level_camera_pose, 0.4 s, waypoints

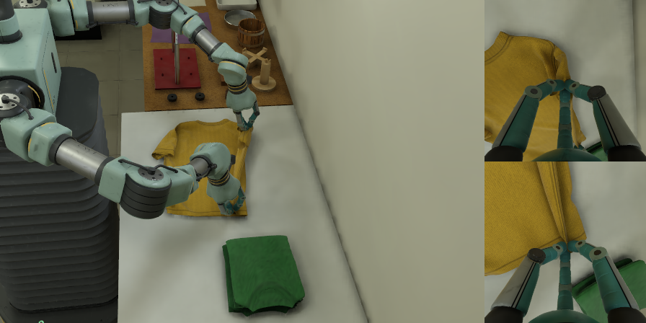R 42 1159 962, 25 96 12, 68 -8 -73, 0, tips 0 -5 148, 9 7 148, -6 3 148. L 87 1115 1279, 24 97 1, 95 -24 20, 1, tips 0 7 147, 7 -5 147, -8 -5 148. Base. Camera 1995, 5 71 70, 100 -6 0
R511790490525596512568492427000t500500500i500500500m500500500 L522779570524597501595476520001t500500500i500500500m500500500 B500500500

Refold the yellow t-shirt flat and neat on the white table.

R510790490525596512568492427017t500520488i477485483m522487482 L514779568518598498598482506014t500481489i480513484m524514483
